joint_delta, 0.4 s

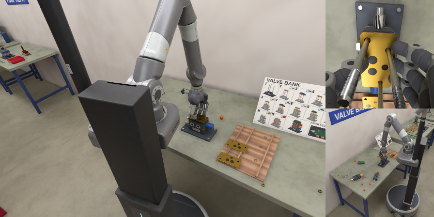R joints 10 37 -3 131 6 13 -12, 433 -89 126, 0 -1 -100, 97 -22 0, 34, tips 0 -30 176, 30 27 178, 0 27 179, -30 27 178. Torso joints 937. Base. Camera -457 -360 860, 71 40 -59, 41 -90 -12

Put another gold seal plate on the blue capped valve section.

R507519506497506479502485t500514496i500493498m500493498r500493498 B500500500
